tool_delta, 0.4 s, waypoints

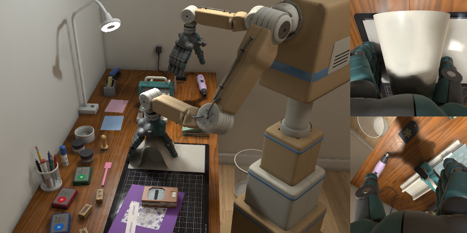R 73 786 1772, 0 100 0, -76 0 -64, 156, tips 0 -96 181, 43 93 184, 14 93 184, -14 93 184, -43 93 184. L -99 987 1298, -2 100 1, 100 2 -8, 156, tips 0 97 180, 43 -93 184, 14 -93 184, -14 -93 184, -43 -93 184. Camera 1017, 0 53 85, 100 0 0

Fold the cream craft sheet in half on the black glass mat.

R499501500500500500500 L499493502502500500493t500492503i500500500m500500500r500500500l500500500
